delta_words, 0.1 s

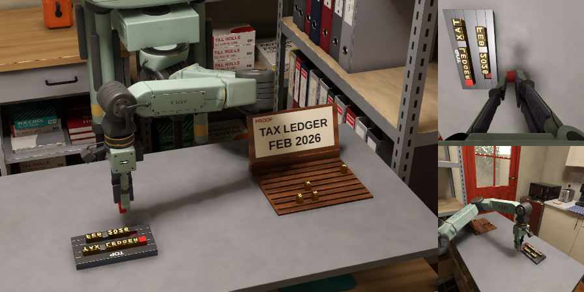R -212 922 1321, 0 100 0, -28 0 96, 16. Base. Camera 998, 0 51 86, 100 0 0

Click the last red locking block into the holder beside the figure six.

R down 5 away 1 tipaway 0 close 7 B500500500
